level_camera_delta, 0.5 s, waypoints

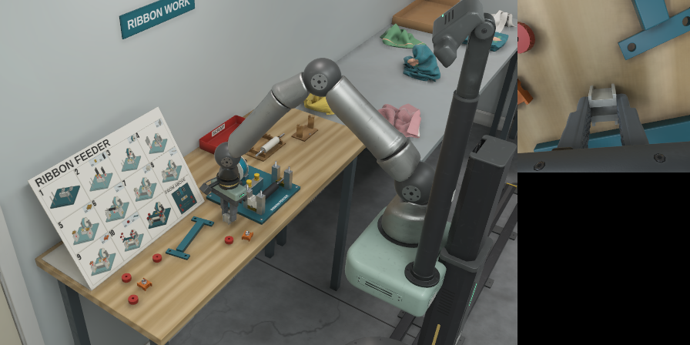R -79 1148 1382, 0 100 0, -73 0 68, 25. Base. Camera 1174, 1 58 81, 100 -1 0

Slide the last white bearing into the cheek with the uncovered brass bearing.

R500454500500500500494
